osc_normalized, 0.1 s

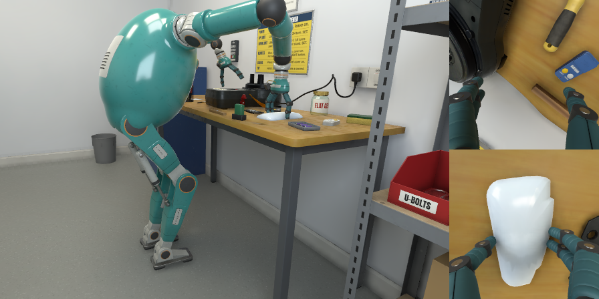R 410 -361 768, 0 0 -100, -8 100 0, 84, tips 0 -55 146, 12 47 147, -12 45 147. L 545 256 884, 37 -22 -90, -38 85 -36, 126, tips 0 75 146, 12 -74 147, -12 -74 147. Base. Camera -420 -1333 936, 49 83 -26, 87 -50 3

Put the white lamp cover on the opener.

[-0.034, 0.001, 0.003, -0.001, 0.000, -0.176, -0.08, 0.000, 0.000, 0.000, 0.000, 0.000, 0.000, 0.000, 0.000, 0.000, 0.000, 0.000, 0.000, 0.000, 0.000, 0.000, -1.00, 0.000, 0.000, 0.000, 0.000, 0.000, 0.000, 0.000, 0.000, 0.000, 0.000, 0.000, 0.000]
